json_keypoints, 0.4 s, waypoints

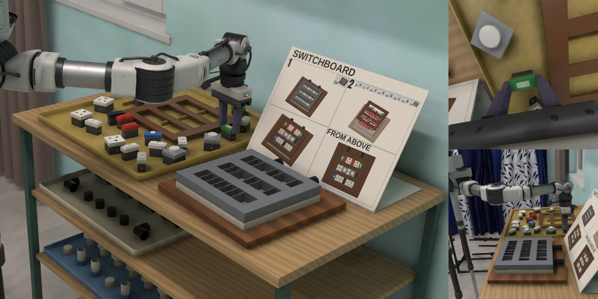R 831 -181 42, -1 1 -100, 8 100 1, 43. Base. Camera -545 -1455 818, 67 62 -41, 70 -71 5
{"arm": {"points": [831.4, -181.8, 162.3, 828.1, -212.3, 42.0, 833.3, -149.1, 42.5]}, "base": [0.0, 0.0, 0.000]}

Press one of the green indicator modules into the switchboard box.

{"arm": {"points": [831.5, -181.8, 167.3, 828.5, -207.3, 47.1, 832.9, -154.1, 47.5]}, "base": [0.1, 0.0, 0.000]}
